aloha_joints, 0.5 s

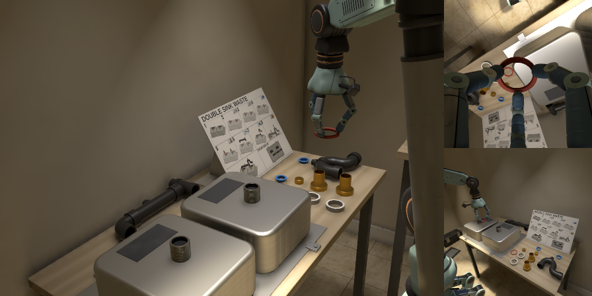R joints 27 -14 114 5 70 -65, 288 -138 355, 1 -1 -100, 81 59 0, 44, tips 0 -30 146, 26 14 146, -26 15 146. Torso joints 170. Base. Camera -203 742 725, 64 -66 -39, -73 -68 -5
[0.477, -0.239, 1.982, 0.088, 1.218, -1.127, 0.31, 0.000, -0.030, 0.146, 0.026, 0.014, 0.146, -0.026, 0.015, 0.146, 0.170, 0.000, 0.000, 0.000]

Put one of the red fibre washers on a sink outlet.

[-0.020, -0.360, 1.932, -0.001, 1.373, -0.616, 0.20, 0.000, -0.019, 0.142, 0.011, 0.006, 0.140, -0.012, 0.007, 0.140, 0.170, 0.000, 0.000, 0.000]
